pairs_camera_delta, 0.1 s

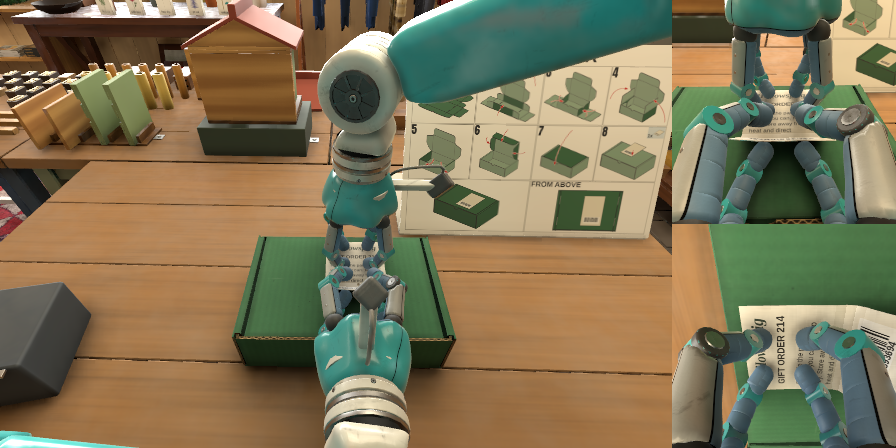R 26 36 426, 0 74 67, -71 47 -52, 28, tips 0 -21 123, 21 0 123, 0 21 123, -21 0 123. L 26 70 359, 3 -49 87, 71 -60 -37, 27, tips 0 20 123, 20 0 123, 0 -21 122, -21 0 122. Base. Head 0 42. Camera 395, 0 -74 -67

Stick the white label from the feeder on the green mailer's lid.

R: position x=+1 y=+8 z=+4 rotation rx=-0.4 ry=-0.1 rz=-0.1 grip=+14 thumb thumb_x=+0 thumb_y=-2 thumb_z=+1 index index_x=+12 index_y=+0 index_z=+3 middle middle_x=+0 middle_y=+12 middle_z=+4 ring ring_x=-2 ring_y=+0 ring_z=+0 | L: position x=-2 y=+5 z=+2 rotation rx=-0.2 ry=-0.3 rz=+0.1 grip=+5 thumb thumb_x=+0 thumb_y=+0 thumb_z=+0 index index_x=+0 index_y=+0 index_z=+0 middle middle_x=+0 middle_y=-5 middle_z=+1 ring ring_x=-6 ring_y=+0 ring_z=+1 | base forward=+0 left=+0 turn_left=+0.0
